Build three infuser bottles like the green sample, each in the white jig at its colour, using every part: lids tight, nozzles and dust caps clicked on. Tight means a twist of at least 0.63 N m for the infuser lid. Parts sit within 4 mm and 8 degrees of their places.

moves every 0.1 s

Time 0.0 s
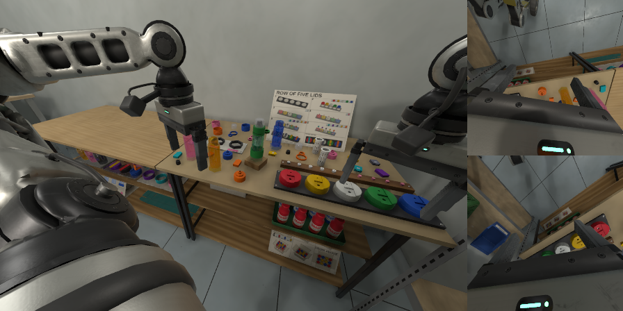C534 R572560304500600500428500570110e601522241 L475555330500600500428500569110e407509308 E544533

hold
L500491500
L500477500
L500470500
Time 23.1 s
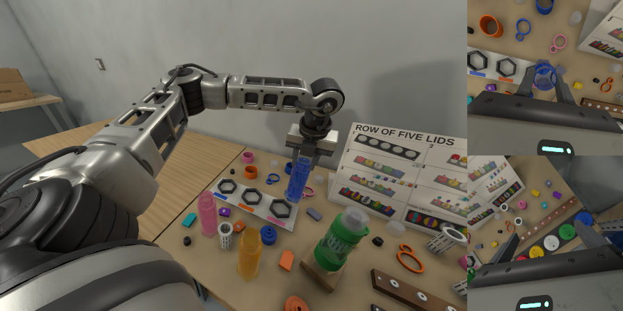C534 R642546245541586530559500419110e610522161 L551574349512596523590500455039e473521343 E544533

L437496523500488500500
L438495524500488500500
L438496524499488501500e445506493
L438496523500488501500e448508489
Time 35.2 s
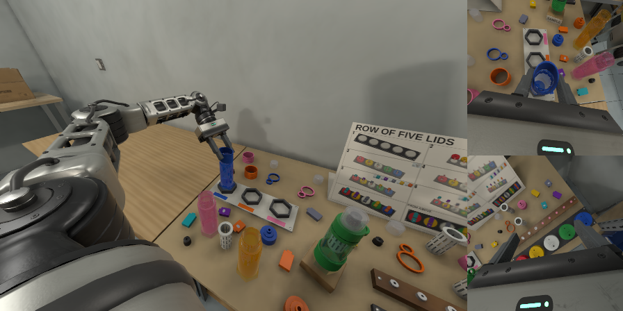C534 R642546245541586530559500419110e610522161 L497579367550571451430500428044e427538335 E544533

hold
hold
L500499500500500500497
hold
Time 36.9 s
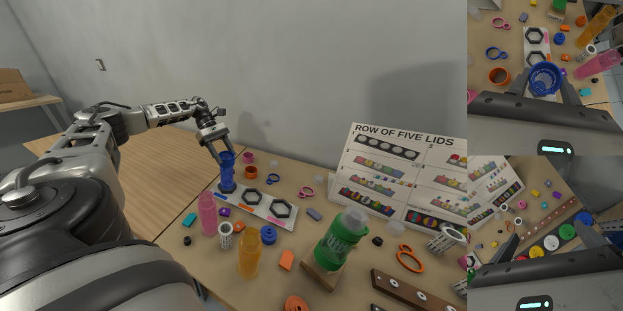C534 R642546245541586530559500419110e610522161 L497582367551570451430500428057e428539336 E544533

hold
hold
L500498500
L500491500
L501492500
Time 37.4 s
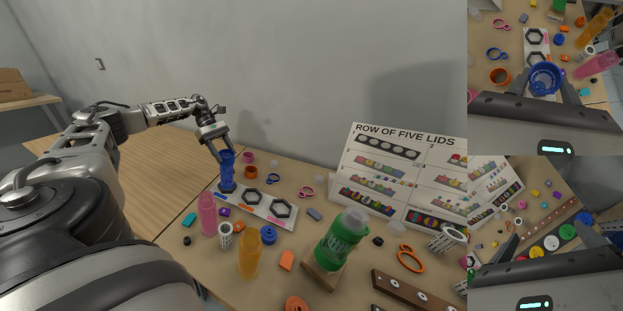C534 R642546245541586530559500419110e610522161 L497580367551571451430500428057e427538335 E544533

L500499500
L500503500
hold
hold
hold
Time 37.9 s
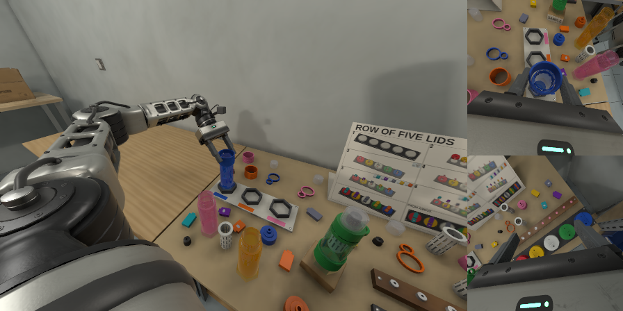C534 R642546245541586530559500419110e610522161 L497581367551571451430500428057e427538335 E544533

hold
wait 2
L500505500
L499510500
L499508500
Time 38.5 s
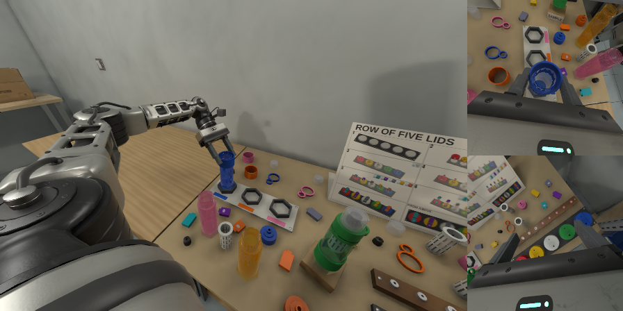C534 R642546245541586530559500419110e610522161 L497583367551571451430500428057e427539335 E544533

hold
hold
L500512500e500498501
L500526500
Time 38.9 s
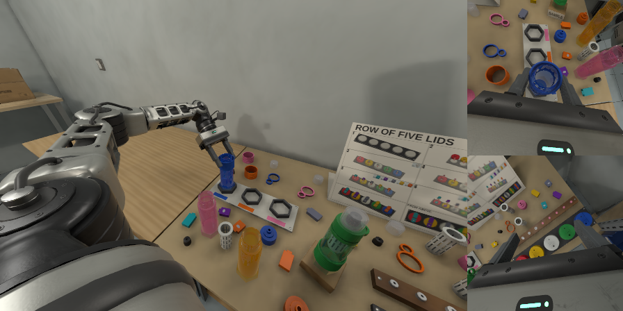C534 R642546245541586530559500419110e610522161 L497588367551571451430500428057e428539335 E544533

L500535500
L500538500
L500534500
L500529500
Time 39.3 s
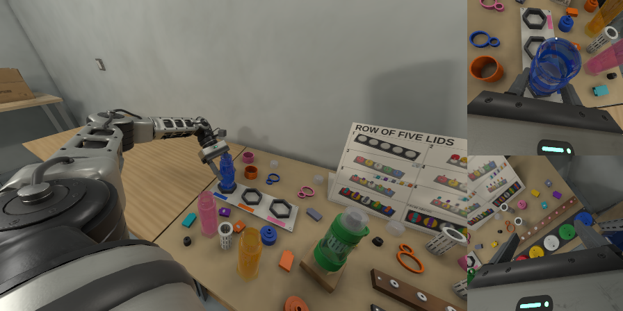C534 R642546245541586530559500419110e610522161 L497603367551570450430500428057e430542337 E544533

L500522500
L500516500
L500508500
L500502500500500500521
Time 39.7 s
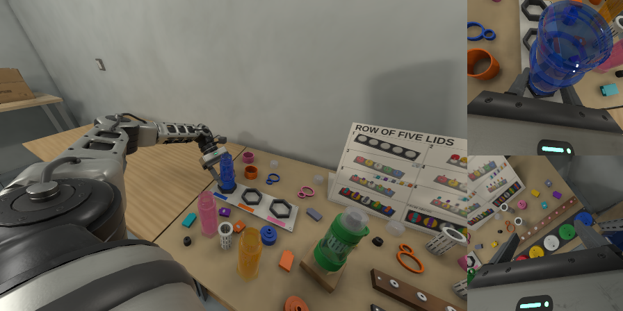C534 R642546245541586530559500419110e610522161 L497608367551570451430500428057e432544337 E544533

hold
hold
hold
hold
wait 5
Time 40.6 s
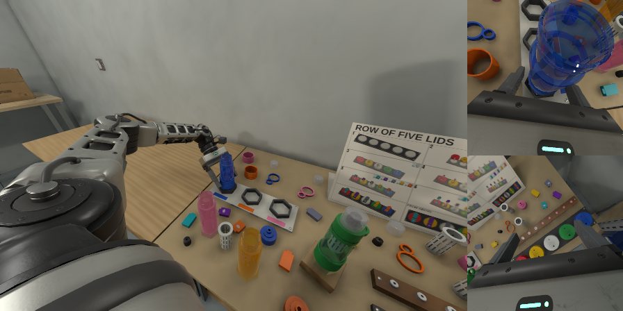C534 R642546245541586530559500419110e610522161 L497608367551570451430500428078e432544337 E544533

L500485500
L500468500
L500454500
L500446500500500500485
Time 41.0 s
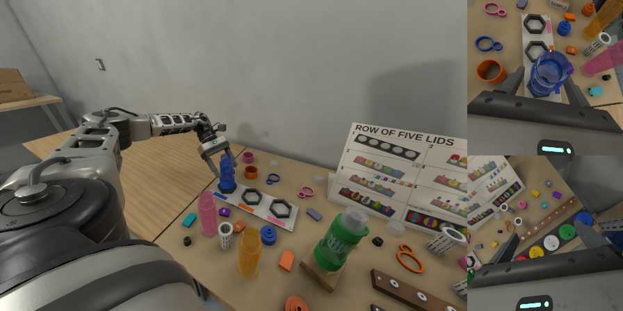C534 R642546245541586530559500419110e610522161 L497593367551571451430500428075e429541336 E544533

L500442500
L499441499500501501500
L498443493501505502500
L496447485503511503500e503486501
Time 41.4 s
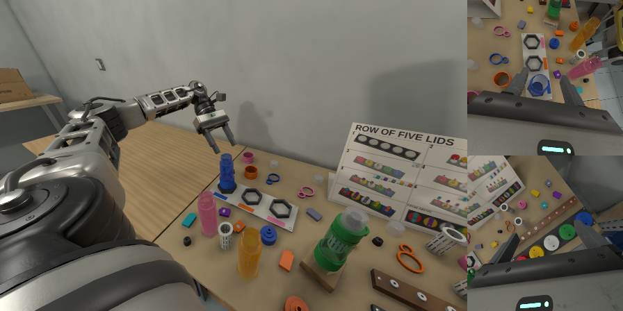C534 R642546245541586530559500419110e610522161 L496568365547573450427500432063e427537335 E544533

L491461471507523505500
L487478460511533507500
L485497455513538506500
L485511454515540505500
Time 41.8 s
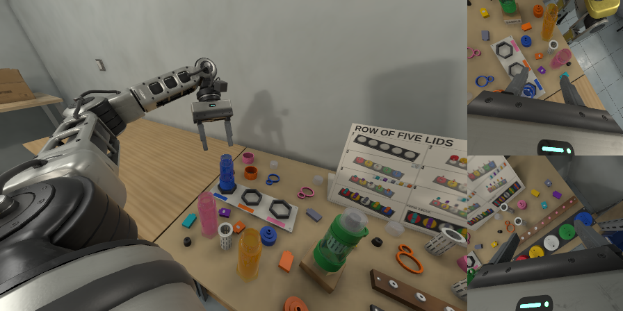C534 R642547245541587530559500419110e610522161 L490561348514585449403501475063e427533335 E544533

L485521456515539503500
L487524459514538500500
L489525461513536498500
L491526464511532497500
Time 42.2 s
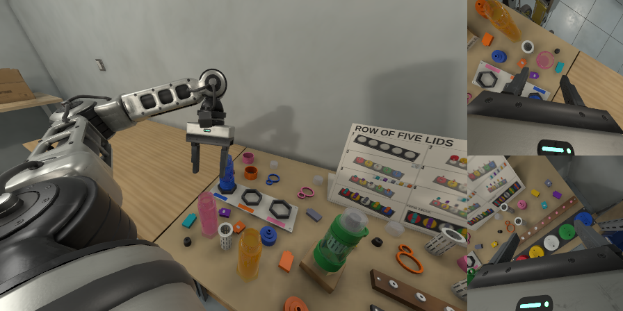C534 R642547245541586530559500419110e610522161 L485571330490594469405500530063e422535332 E544533

L493525473508524497500
L496521483505516497500
L498513492502508498500
hold
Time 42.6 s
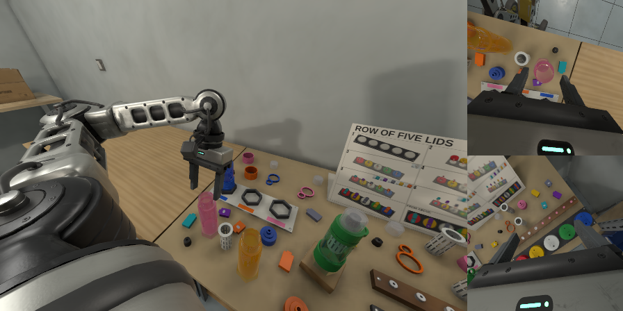C534 R642547245541586530559500419110e610522161 L484579324488597478413500549063e419536330 E544533

hold
hold
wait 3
L500509500
L500518500
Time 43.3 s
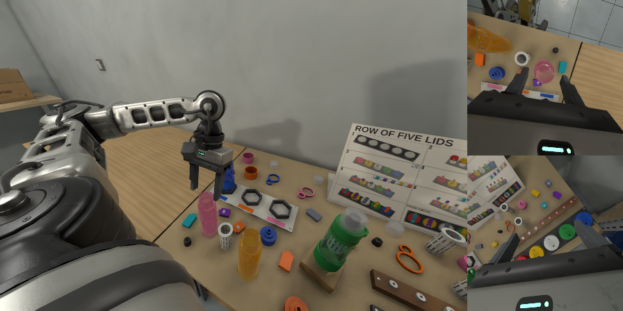C534 R642547245541586530559500419110e610522161 L484580324488597477413500548063e419536330 E544533

L500521500
L500518500
L500511500
hold
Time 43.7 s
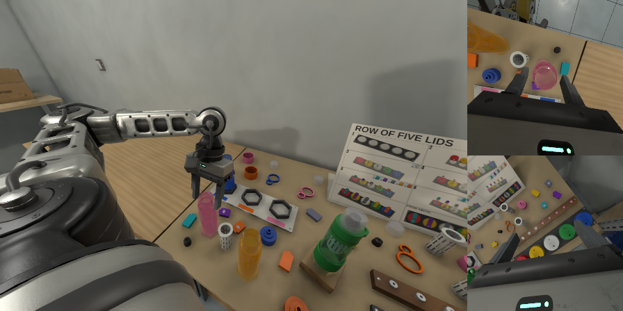C534 R642547245541586530559500419110e610522161 L484588324488597477413500549063e419537329 E544533

hold
L500499499500500500460
L500500500500500500460
L500500500500500500460
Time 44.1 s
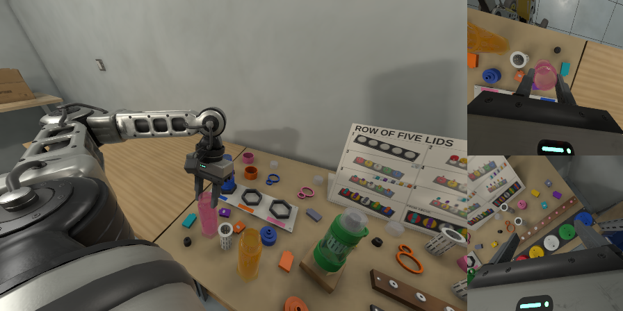C534 R642547245541586530559500419110e610522161 L484588323488597477413500549039e419537329 E544533

L500500500500500500490
L500500500500500500490
L500500500500500500490
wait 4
L500485500
L503470503500498500500
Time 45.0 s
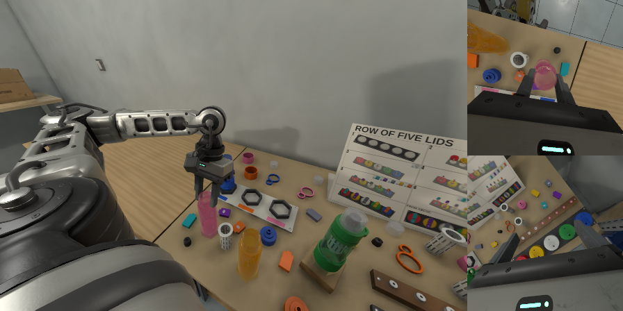C534 R642547245541586530559500419110e610522161 L484585323488597477413501549039e419537329 E544533

L516466513500488500500
L529470524500477501500
L540481533500470501500
L546492535500466500500
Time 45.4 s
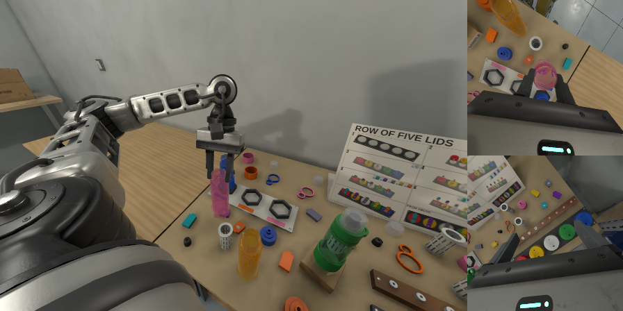C534 R642547245541586530559500419110e610522161 L495573333494596474402500520039e429535336 E544533

L551498531501463499500e533494515
L556499524501462499500
L559499513501462500500
L560500503501462500500
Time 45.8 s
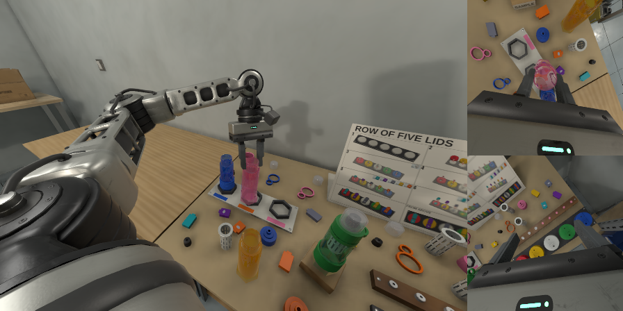C534 R642547245541586530559500419110e610522161 L519572343509597475407499464039e445533342 E544533

L560502496501463499500
L556505493501467499500
L541512494500476499500
L525517496500485499500e515501501
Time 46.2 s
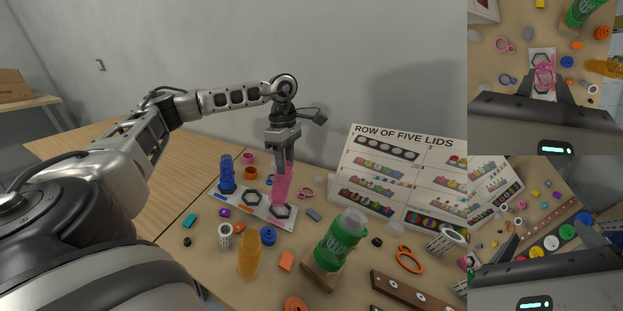C534 R642547245541586530559500419110e610522161 L541574342519597483433500426039e460533345 E544533

L510512498500493499500
L503504499
hold
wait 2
L499500500
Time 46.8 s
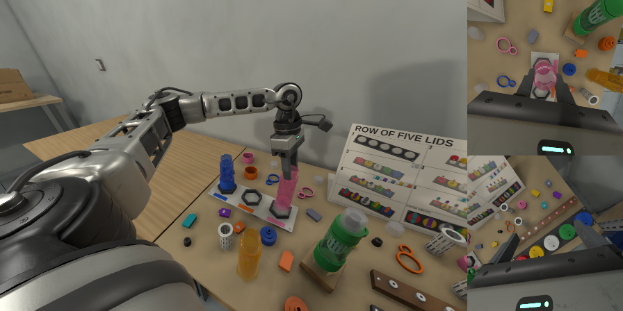C534 R642547245541586530559500419110e610522161 L544577341521596484438500422039e462533345 E544533

hold
hold
hold
L500505501
L499511501
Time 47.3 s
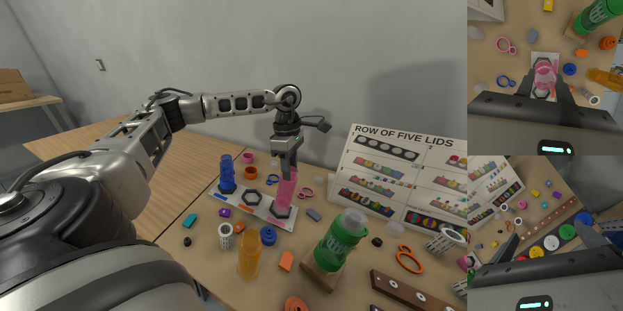C534 R642547245541586530559500419110e610522161 L544579341521597484438500422039e461533345 E544533

L499512500
L500511500
L500511500
L500512500
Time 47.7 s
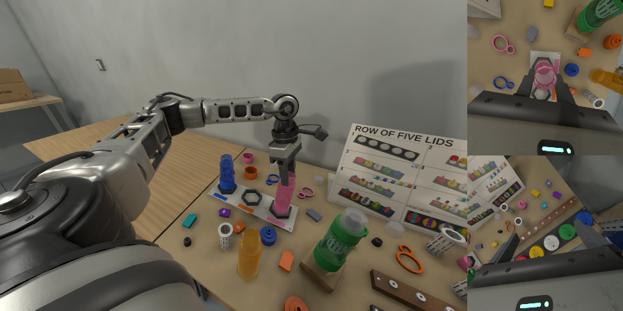C534 R642547245541586530559500419110e610522161 L544584341521597484438500422039e461535345 E544533

L500508500
hold
hold
L500501500500500501519
hold
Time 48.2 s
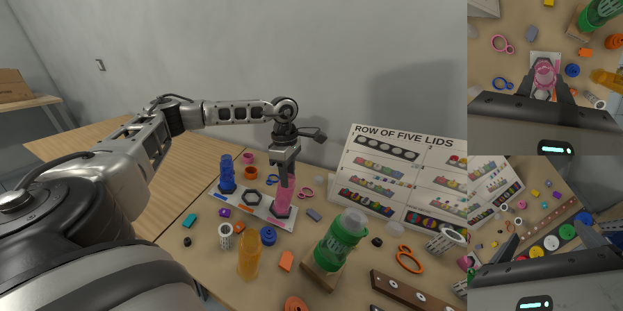C534 R642547245541586530559500419110e610522161 L544585341520597484438500422048e461536345 E544533

L500501500500500500500
L500500500
hold
hold
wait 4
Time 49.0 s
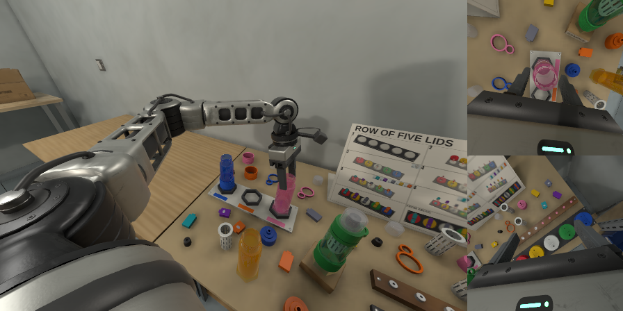C534 R642547245541586530559500419110e610522161 L544586341520597484438500422058e461536345 E544533

L500483501
L499469505500498499500
L494474523498489496500
L488491544495480493523
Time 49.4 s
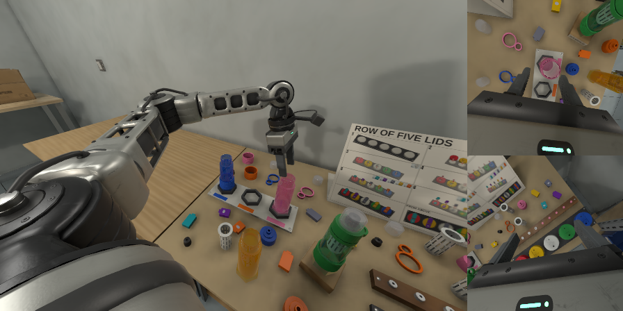C534 R642547245541586530559500419110e610522161 L542576349526595485447501415061e459533345 E544533

L486507555494475491500
L486518558495474490500
L486522558497475489500
L485523558499475489500
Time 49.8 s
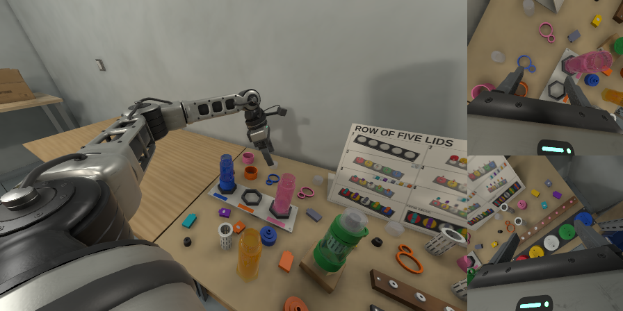C534 R642547245541586530559500419110e610522161 L536584374545589492483500401081e449538344 E544533

L485524558500475489500e487509497
L485524558500475489500e492508498
L485524559501474489500
L484525559502474489500
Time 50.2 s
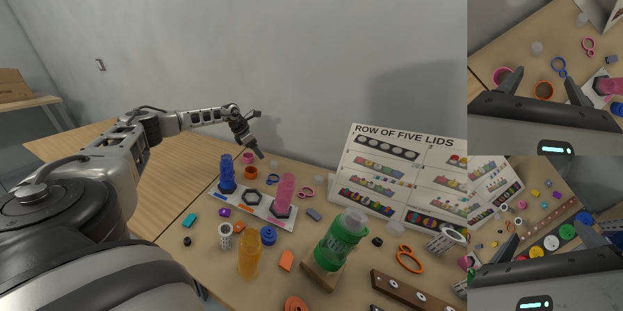C534 R642547245541586530559500419110e610522161 L529594399558580512522499402081e445543342 E544533

L485526557504476490500
L486528553504478491500
L489526541504483493500
L493523526503488495500
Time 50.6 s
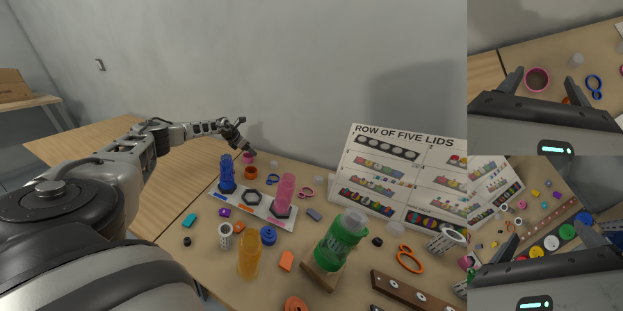C534 R642547245541586530559500419110e610522161 L522605419561572534549500413081e449550342 E544533

L498514512
hold
hold
hold
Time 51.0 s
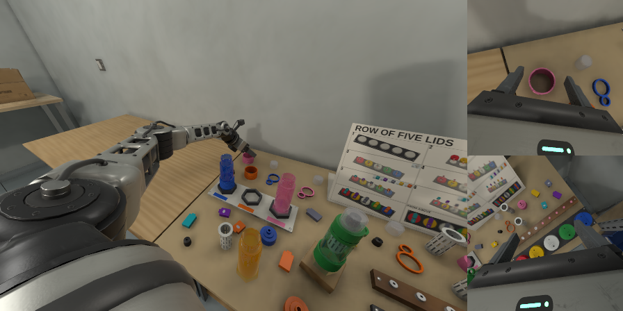C534 R642547245541586530559500419110e610522161 L522607421561571536551500414081e451552342 E544533

L500500500
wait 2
L500511500
L500522501
L501526501
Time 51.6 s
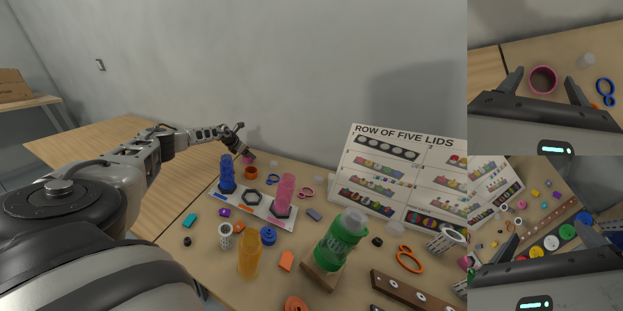C534 R642547245541586530559500419110e610522161 L522612422561571536551500414081e452554342 E544533

L500522501
L499513500
L500505500
hold
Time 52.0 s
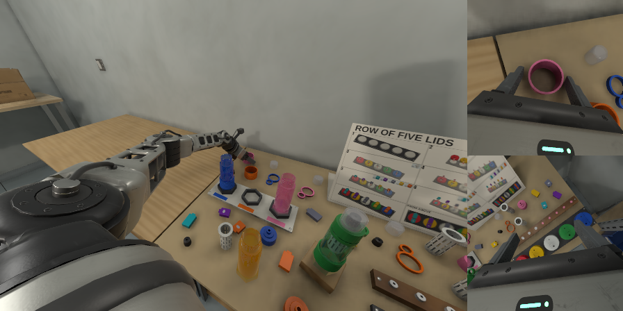C534 R642547245541586530559500419110e610522161 L522618422561571536551500414081e455558342 E544533

L500500500
L500500500500499500460
L500500500500499500460
L500499500500500500460
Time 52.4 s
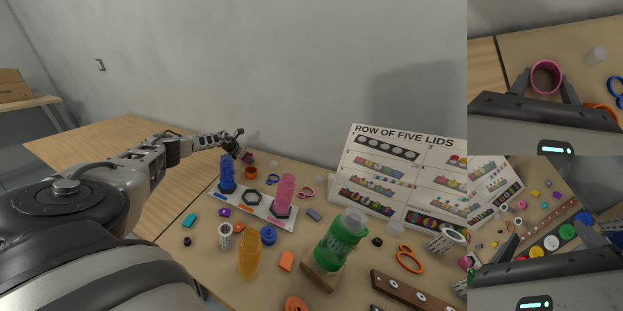C534 R642547245541586530559500419110e610522161 L522618422560571537552500415044e455558342 E544533

L500500500500500500490
L500500500500500500490
L500500500500500500490
L500500500500500500490
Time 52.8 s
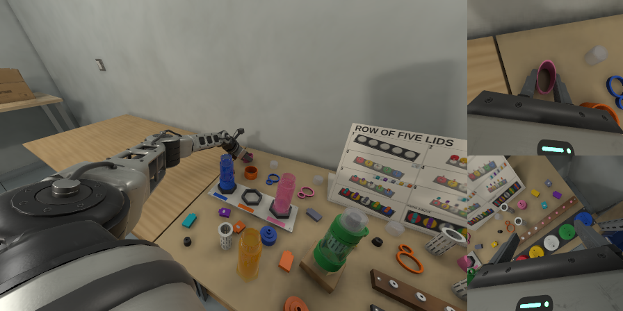C534 R642547245541586530559500419110e610522161 L522618422561571537552500414031e455558342 E544533

L500500500500500500490
L500500500500500500490
L500500500500500500490
L500500500500500500490
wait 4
L501484497500501500500
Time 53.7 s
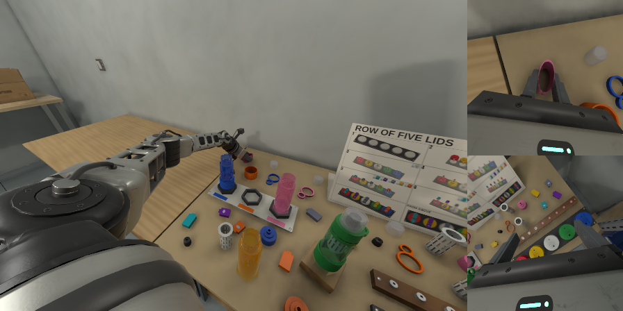C534 R642547245541586530559500419110e610522161 L522618421561571536552500414026e455558342 E544533

L503468491500502500500
L507462474500504500500
L512466457500506500500
L514467449500507500500
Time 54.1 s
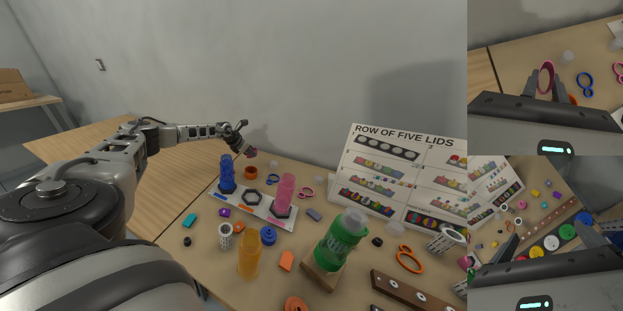C534 R642547245541586530559500419110e610522161 L526602408563571533546501411026e443548341 E544533

L516467445499508500500
L516468444499508500500
L516469444499508500500
L516468444499509500500
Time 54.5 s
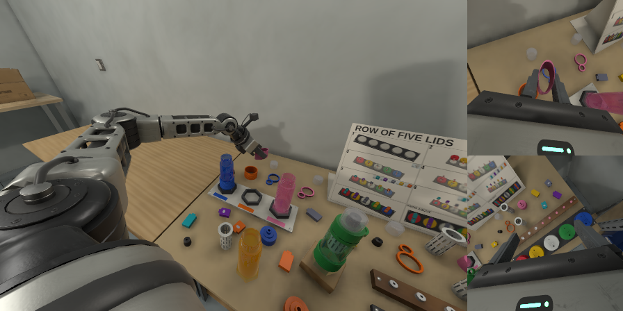C534 R642547245541586530559500419110e610522161 L533588384566571525535500406026e433542338 E544533

L517468444500509500500e494489498
L517468444500508500500
L516468444499508500500
L516470444499508500500
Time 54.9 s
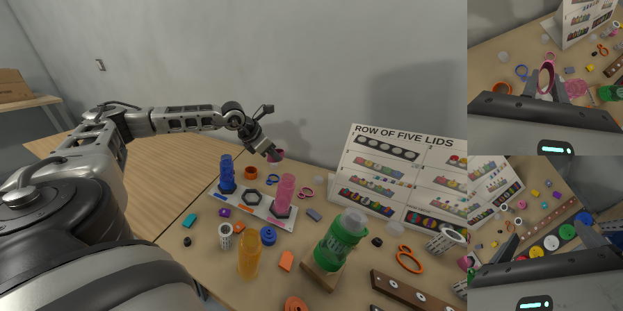C534 R642547245541586530559500419110e610522161 L540574360569571517524500403026e431538337 E544533

L516474445500508500500
L513486455500507500500
L509498469500505500500
L505503484499503500500
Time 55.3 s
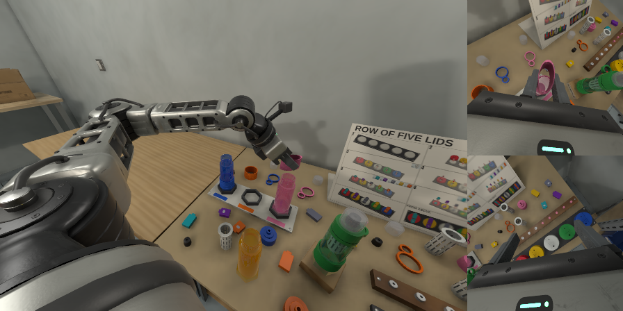C534 R642547245541586530559500419110e610522161 L545569342570571511515500401026e435537339 E544533

L502502494
hold
hold
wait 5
L500508500
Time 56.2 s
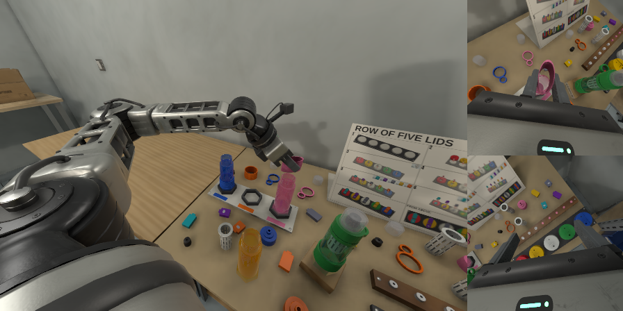C534 R642547245541586530559500419110e610522161 L545570342570571510515500401026e435537339 E544533

L500515500
L500516500
L499513500501500500521
L500508500
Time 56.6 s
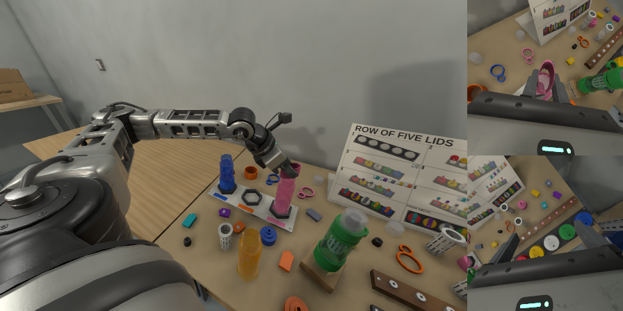C534 R642547245541586530559500419110e610522161 L545576342570571511515500401035e435539339 E544533

hold
hold
L500501500
L500506500500500500497
